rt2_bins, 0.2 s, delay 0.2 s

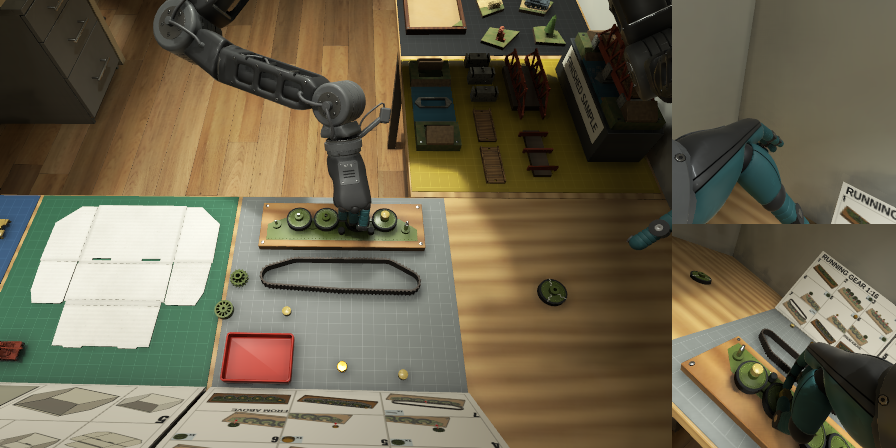R 482 -153 37, 5 1 -100, 99 16 5, 5, tips 18 33 106, 18 59 108, 7 45 63, -10 43 56. L 751 164 371, 59 -51 -63, -73 -67 -15, 96, tips 15 12 123, 21 -106 124, 4 -106 125, -13 -107 122. Base. Camera 926 -165 748, -52 -3 -86, -2 100 -2

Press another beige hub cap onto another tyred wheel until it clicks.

0 128 128 125 128 128 128 254 128 129 127 128 127 127 128 128 128 128 128 128 128 128 128 128 128 128 0 128 128 128 128 128 128 128 128 128 128 128 128 128 128 128
